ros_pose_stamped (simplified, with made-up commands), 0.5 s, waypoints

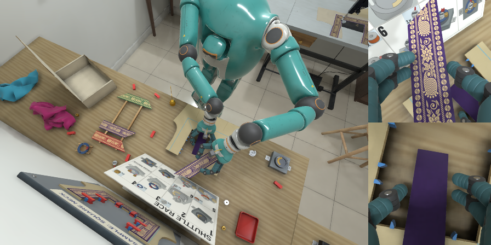R 516 255 34, 44 15 -89, 49 -86 10, 56, tips 0 -37 145, 12 36 147, -12 36 147. L 619 332 182, 58 -26 -77, -42 -91 -1, 41, tips 0 30 145, 12 -26 146, -12 -30 147. Base. Camera 762 365 858, -30 -28 -91, -68 74 0
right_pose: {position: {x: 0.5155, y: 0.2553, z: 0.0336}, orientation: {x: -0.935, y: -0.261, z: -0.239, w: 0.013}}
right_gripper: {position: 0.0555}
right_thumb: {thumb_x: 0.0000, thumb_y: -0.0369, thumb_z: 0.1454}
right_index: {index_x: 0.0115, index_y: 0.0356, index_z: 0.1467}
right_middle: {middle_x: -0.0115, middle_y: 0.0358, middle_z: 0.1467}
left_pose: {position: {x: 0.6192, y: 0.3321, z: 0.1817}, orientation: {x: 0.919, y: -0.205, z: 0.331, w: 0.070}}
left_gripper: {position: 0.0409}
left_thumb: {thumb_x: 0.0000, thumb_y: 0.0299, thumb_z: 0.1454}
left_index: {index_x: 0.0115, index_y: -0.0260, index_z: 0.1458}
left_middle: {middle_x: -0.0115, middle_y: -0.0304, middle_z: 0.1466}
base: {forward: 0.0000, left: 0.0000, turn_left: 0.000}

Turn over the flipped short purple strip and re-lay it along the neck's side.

right_pose: {position: {x: 0.5161, y: 0.2555, z: 0.0304}, orientation: {x: -0.935, y: -0.261, z: -0.240, w: 0.013}}
right_gripper: {position: 0.0457}
right_thumb: {thumb_x: 0.0000, thumb_y: -0.0324, thumb_z: 0.1454}
right_index: {index_x: 0.0115, index_y: 0.0311, index_z: 0.1467}
right_middle: {middle_x: -0.0115, middle_y: 0.0313, middle_z: 0.1467}
left_pose: {position: {x: 0.6191, y: 0.3322, z: 0.1815}, orientation: {x: 0.919, y: -0.205, z: 0.331, w: 0.070}}
left_gripper: {position: 0.0261}
left_thumb: {thumb_x: 0.0000, thumb_y: 0.0265, thumb_z: 0.1448}
left_index: {index_x: 0.0115, index_y: -0.0256, index_z: 0.1457}
left_middle: {middle_x: -0.0115, middle_y: -0.0254, middle_z: 0.1459}
